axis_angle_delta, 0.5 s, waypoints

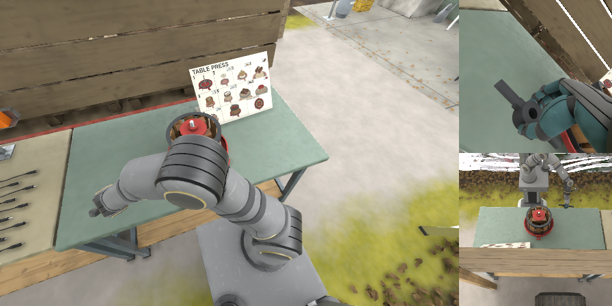R 364 350 126, 0 0 -100, 99 -10 0, 31, tips 12 15 105, 21 58 106, 5 58 105. Base. Camera 7 136 748, 54 -20 -82, -34 -94 0

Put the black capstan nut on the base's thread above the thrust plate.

position: 8.1 -13.4 13.2; rotation: 0.02 0.00 -1.00 25.0; gripper: 1.6; thumb: 0.2 2.8 -0.8; index: -0.3 -1.5 -0.5; middle: 0.1 -1.2 -0.5
base: 0.0 0.0 0.0
